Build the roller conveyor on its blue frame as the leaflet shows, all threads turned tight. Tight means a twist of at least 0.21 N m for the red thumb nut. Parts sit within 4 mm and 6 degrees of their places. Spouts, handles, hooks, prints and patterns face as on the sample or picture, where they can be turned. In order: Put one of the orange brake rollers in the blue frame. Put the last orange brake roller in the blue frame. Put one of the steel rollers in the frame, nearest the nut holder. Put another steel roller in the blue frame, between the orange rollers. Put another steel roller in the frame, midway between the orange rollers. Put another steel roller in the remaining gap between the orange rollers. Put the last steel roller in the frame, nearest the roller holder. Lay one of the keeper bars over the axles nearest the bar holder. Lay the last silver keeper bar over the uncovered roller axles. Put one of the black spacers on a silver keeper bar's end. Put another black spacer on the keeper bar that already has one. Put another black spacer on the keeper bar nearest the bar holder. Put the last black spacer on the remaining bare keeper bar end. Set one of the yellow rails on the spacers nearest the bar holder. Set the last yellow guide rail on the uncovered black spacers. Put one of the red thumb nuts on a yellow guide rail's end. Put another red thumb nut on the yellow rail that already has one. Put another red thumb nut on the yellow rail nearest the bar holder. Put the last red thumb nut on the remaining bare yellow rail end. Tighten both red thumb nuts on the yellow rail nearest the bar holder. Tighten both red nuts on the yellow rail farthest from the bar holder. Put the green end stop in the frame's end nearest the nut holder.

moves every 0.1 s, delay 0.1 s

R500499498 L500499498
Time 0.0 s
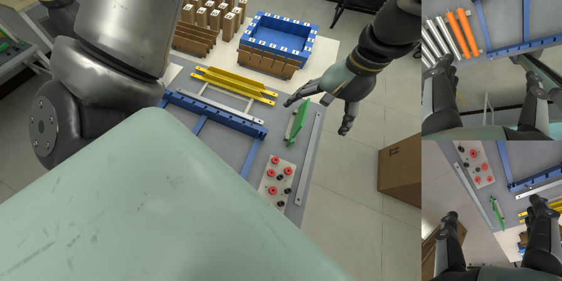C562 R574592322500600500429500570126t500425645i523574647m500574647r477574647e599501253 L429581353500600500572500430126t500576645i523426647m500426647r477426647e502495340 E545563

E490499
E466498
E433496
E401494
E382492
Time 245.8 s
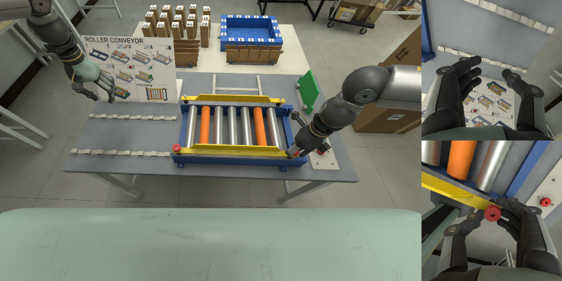C559 R581639323500600504592498539025t500479645i523517645m500522647r477516646e638538286 L402614368500600502402500480038t500529645i523473647m500473647r477473646e384522298 E500560

R501501500501560502500
R502501500500560503500e499501501
R502500500500560503500
R502500499501560503500
R502501499501560502500e501502500
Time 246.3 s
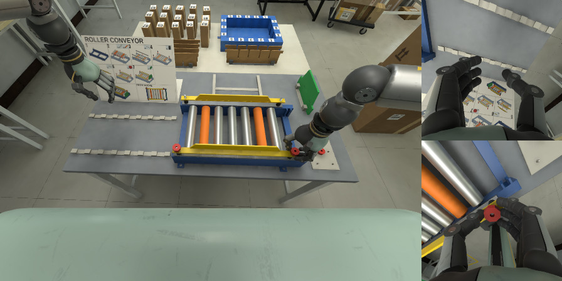C559 R581639324500600504576502435026t500479645i523517645m500522647r477516646e638539286 L402614369500600502402500480038t500529645i523473647m500473647r477473646e384522298 E500560

R502501499500559502500
R502500499500559503500
R502500499500559503500e501502499
R502501498500560503500
R502501498500559502500
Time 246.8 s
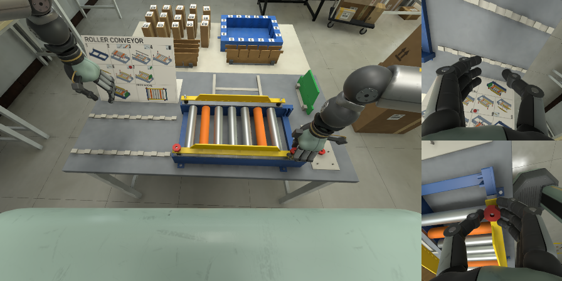C559 R582639324500600504474504403026t500479645i523517645m500522647r477516646e639541285 L402614368500600502402500480038t500529645i523473647m500473647r477473646e384522298 E500560

R502501498500560502500e500501501
R501501498500559502500
R501500497501559502500
R501501497501560502500e501502500
R501501498500560503500
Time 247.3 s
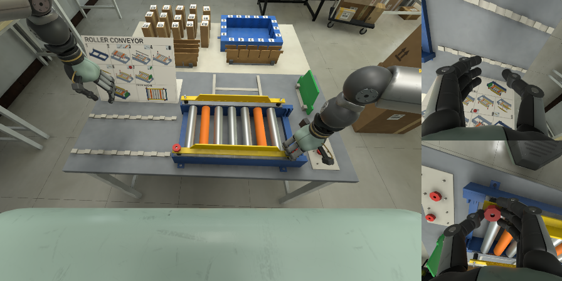C559 R582639323500600504402501480026t500479645i523517645m500522647r477516646e639542284 L402614368500600502402500480038t500529645i523473647m500473647r477473646e384522298 E500560

R500500498500560503500
R500500498500559503500e498500502
R500501498500559502500
R499501499500559502500
R499500499500560503500
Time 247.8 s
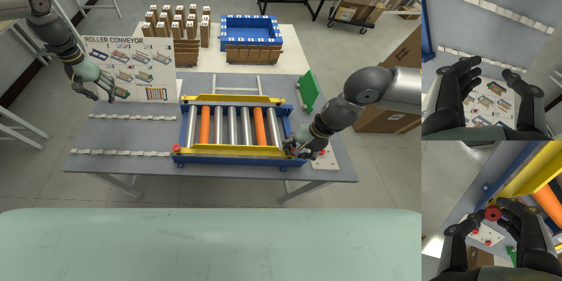C559 R582639323500600504439497579026t500480645i523517645m500523647r477516646e639542284 L402614368500600502402500480038t500529645i523473647m500473647r477473646e384522298 E500560

R500500499501556503500t500503499m500493498e499499501
R500501499501541502500t500501500m500498500
R500500499500523501500t500499500m500501500
R500500499500510500500i500501500r500501500
Rt500499500i500502500m500501500r500502500
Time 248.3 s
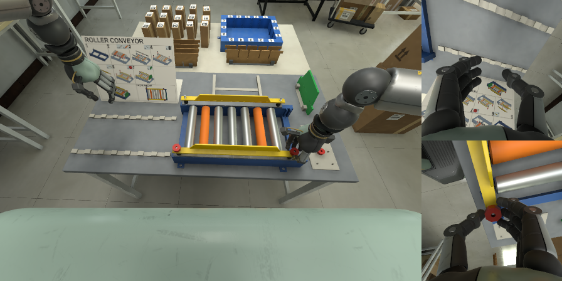C559 R581640323500600504519496598027t500479645i523517645m500524647r477516646e639543284 L402614368500600502402500480038t500529645i523473647m500473647r477473646e384522298 E500560

R500500499500500500500t500499500
Rt500497500i500504500m500503500r500504500
Rt500492500i500507501m500506500r500508501
Ri500508501r500508501
Rm500502500r500507501
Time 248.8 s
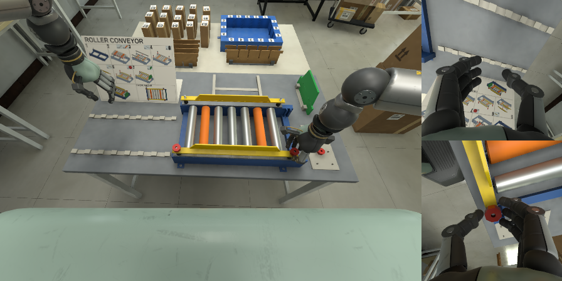C559 R581640323500600504522496598037t500474645i523523646m500528647r477523646e639543285 L402614368500600502402500480038t500529645i523473647m500473647r477473646e384522298 E500560

R500498500m500499499
R500494499i500502500r500502500
R500488499
R503483500500499500500
R506482501500496500500
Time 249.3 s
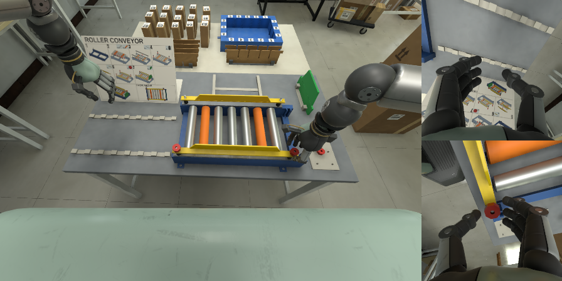C559 R581637323500600504522496598040t500470645i523528646m500528646r477528647e639543284 L402614368500600502402500480038t500529645i523473647m500473647r477473646e384522298 E500560

R509486502500486500500
R510493502500473500500
R512498503499463500500
R513500503499457499500
R514500504500453499500e501498495
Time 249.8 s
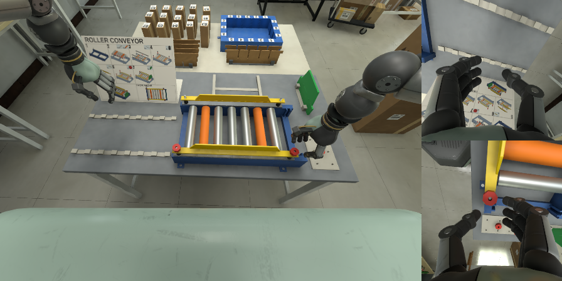C559 R587632325498600503477497597040t500470645i523528646m500528646r477528647e642542279 L402614368500600502402500480038t500529645i523473647m500473647r477473646e384522298 E500560

R515501504500452499500
R516502504500452499500
R518503505500452499500
R520504506500452499500
R522505506500453499500e501499497
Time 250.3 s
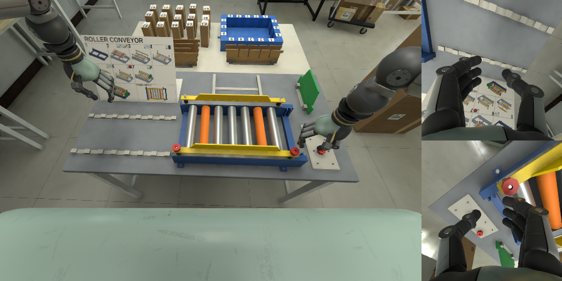C559 R596633328498600501409498542041t500470645i523528646m500528646r477528647e643542275 L402614368500600502402500480038t500529645i523473647m500473647r477473646e384522298 E500560

R521506506500453499500
R521506506500452499500
R520506505500452499500
R519505505501453499500
R517506504501453500500
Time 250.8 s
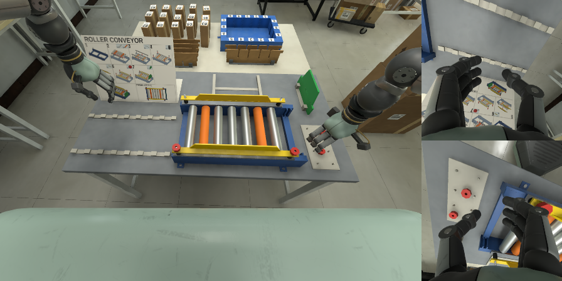C559 R607636331499600499411498455041t500470645i523528646m500528646r477528647e644543273 L402614368500600502402500480038t500529645i523473647m500473647r477473646e384522298 E500560

R516507504500452500500e499499503
R515507504501452499500e498497504
R514507505501452499500e499497503
R513507503501453500500
R513507503501452500500
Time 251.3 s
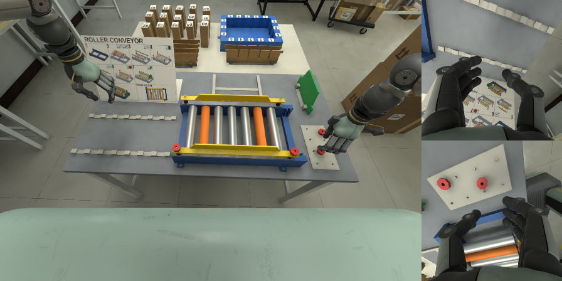C559 R616641334499600499479499402041t500470645i523528646m500528646r477528647e644544272 L402614368500600502402500480038t500529645i523473647m500473647r477473646e384522298 E500560

R513510503501456500500
R513512503501461500500
R514520503500474499500
R514528504500488499500e498510509
R510527502e498514508
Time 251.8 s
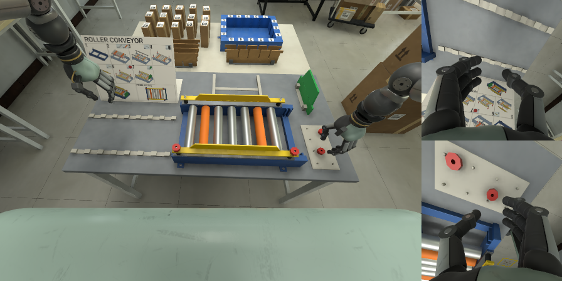C559 R624649337500600499544499410041t500470645i523528646m500528646r477528647e644545274 L402614368500600502402500480038t500529645i523473647m500473647r477473646e383522298 E500560

R504519501501500500500
R501509500
hold
R499499498
hold
